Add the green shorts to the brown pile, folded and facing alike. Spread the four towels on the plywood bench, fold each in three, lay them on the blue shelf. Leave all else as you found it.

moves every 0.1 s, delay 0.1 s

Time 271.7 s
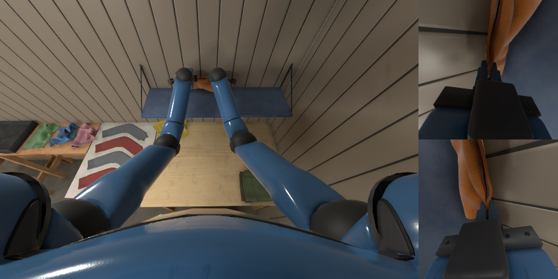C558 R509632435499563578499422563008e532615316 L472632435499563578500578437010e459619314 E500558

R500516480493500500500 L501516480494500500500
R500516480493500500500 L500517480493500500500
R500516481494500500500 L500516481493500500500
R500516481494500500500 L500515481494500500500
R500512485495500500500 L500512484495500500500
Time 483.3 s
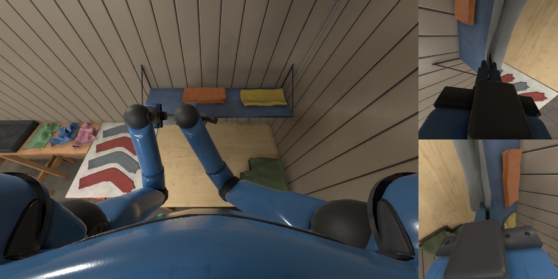C558 R480621365500572569500431572011e518636284 L443621365500572569500569428009e445645280 E500558

R473485532504500500500 L473484532505500500500
R474490533503500500500 L473489533
R475492535503499500500 L475492535503499501500
R477493537503499501500 L477494537504499501500
R481496539503500501500 L481495539504500500500
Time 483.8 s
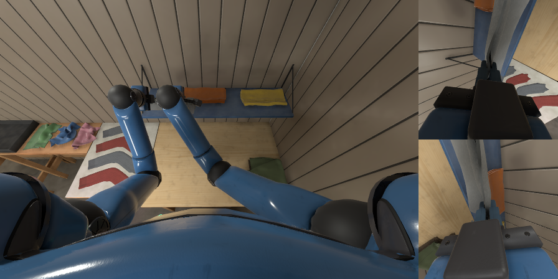C558 R465615384500568573500427568011e509623295 L428615384499568573500573432009e438638293 E500558

R485498541503500500500 L484496541504500500500
R489499543503500500500 L488499542504500500500
R492501543504499501500 L492501543504500500500
R494503543504499501500 L495502544504499500500
R497503543503500500500 L497502542504499501500
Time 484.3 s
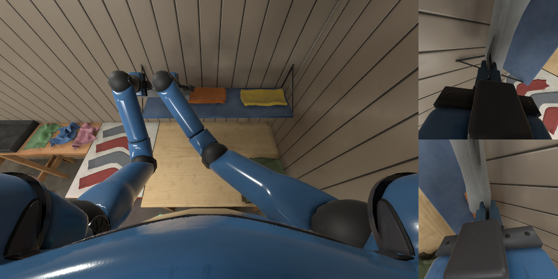C558 R459615408500564577500423564011e506609306 L422615408500564577501577436009e434630304 E500558

R499502535502500500500 L499502534503500501500
R500502524502500501500 L500502524503500500500
R500501511 L500501511
R501500502 L501499502
R501500499
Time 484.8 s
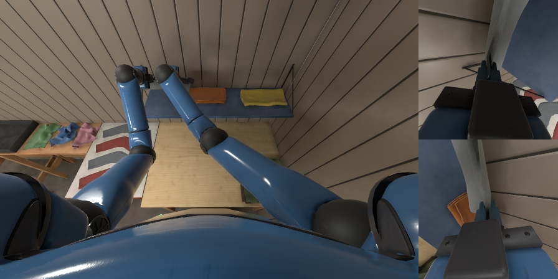C558 R458616419499562579500421562011e505600311 L421616419499562579501579438009e434626308 E500558

hold
hold
hold
L500500500
hold
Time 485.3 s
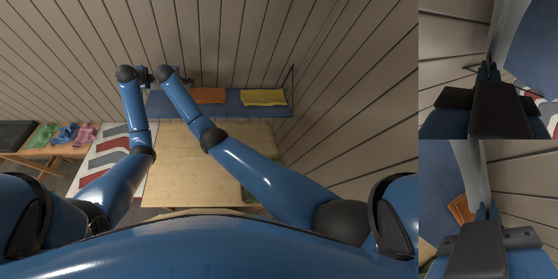C558 R458616419499562579500421562011e505600311 L421616419499562579501579438009e434626308 E500558

hold
R500504499 L500504499
R500510499 L500510500
R500517500 L500517500
R500521499500500499500 L500521499
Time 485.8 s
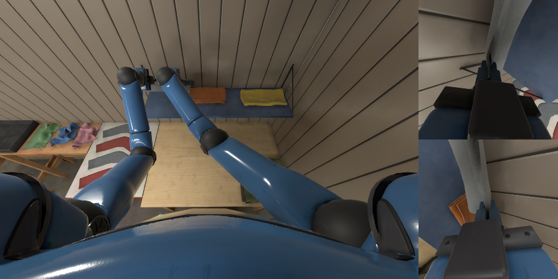C558 R458621419499562579500421562011e505602311 L421620419499562579501579438009e434627307 E500558

R500522494499500499500 L500522494500500500500
R500520488498500500500 L500520488499500500500
R500517483497500500500 L500518483497500500500
R500517480496500500500 L500515481497500500500
R500516480496500500500 L500515481496500500500
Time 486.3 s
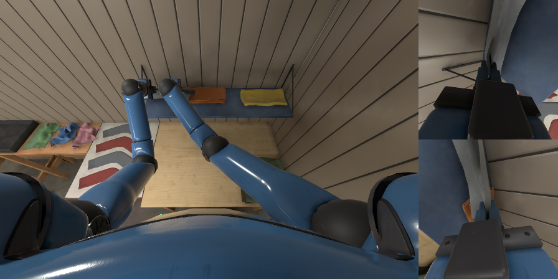C558 R458632413500565576500424565011e506609307 L421632413499565576500576435009e435633300 E500558

R501515480496500500500 L501516481496500500500
R501515481495500500500 L500516480496500500500
R500516481494500500500 L500516480495500500500
R500516480494500500500 L500515480494500500500
R500515480495500500500 L500515481494500500500
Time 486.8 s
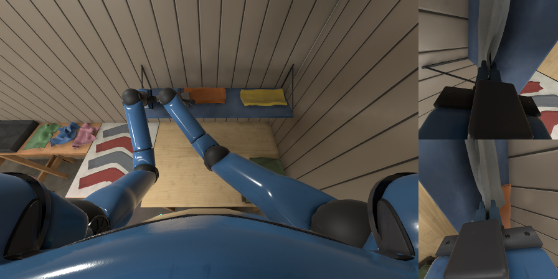C558 R458641402500572569500431572011e508617301 L421640402500571570501570429009e436638292 E500558

R500512485497500500500 L500513485
R500509490498500500500 L500509490498500500500
R501505495 L500504495498500500500
L500502499
hold
